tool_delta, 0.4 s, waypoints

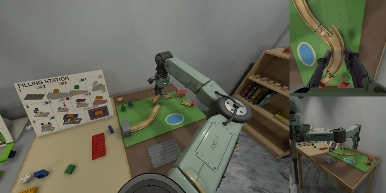R 98 452 538, -1 100 0, -34 0 94, 39. Base. Camera 554, 0 65 76, 100 0 0

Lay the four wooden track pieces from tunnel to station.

R442524521500499498489 B500500500
